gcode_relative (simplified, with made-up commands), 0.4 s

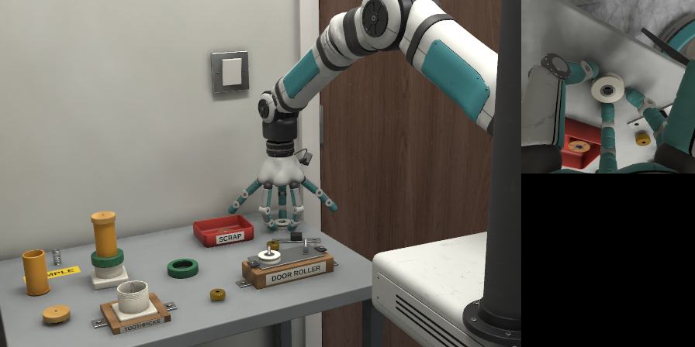R 718 108 15, 0 0 -100, -91 41 0, 47, tips 0 -32 147, 112 -37 129, 19 26 147, -19 25 146, -112 -37 129. Base. Camera -524 627 499, 90 -34 -27, -36 -93 -3

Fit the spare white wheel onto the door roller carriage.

G91 G1 X-0.2 Y-0.1 Z-0.4 A0.0 B0.0 C0.0 S37.3
M100 (thumb) 0.0 4.4 0.0
M100 (middle) -3.4 -5.1 -0.1
M100 (ring) 2.7 -2.5 0.0
